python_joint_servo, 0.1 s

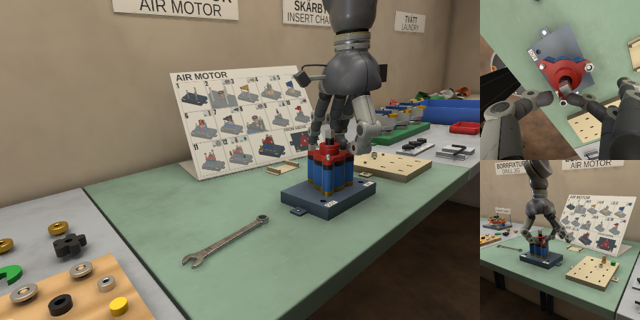R joints 18 41 10 128 -32 16 45, 456 -62 98, 0 0 -100, 85 -53 0, 21, tips 0 -23 158, 30 109 169, 0 21 160, -30 108 170. Torso joints 936. Base. Camera 160 424 250, 76 -58 -28, -62 -78 -7
arm.servo_j([0.312, 0.712, 0.169, 2.229, -0.559, 0.276, 0.784])
arm.gripper.move(0.021)
arm.move_thumb(0.000, -0.023, 0.158)
arm.move_index(0.030, 0.109, 0.169)
arm.move_middle(0.000, 0.021, 0.160)
arm.move_ring(-0.030, 0.108, 0.170)
torso.move(0.936)
base.move(0.000, 0.000, 0.000)

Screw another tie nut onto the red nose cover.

arm.servo_j([0.324, 0.704, 0.161, 2.250, -0.559, 0.258, 0.783])
arm.gripper.move(0.022)
arm.move_index(0.030, 0.122, 0.159)
arm.move_ring(-0.030, 0.122, 0.159)
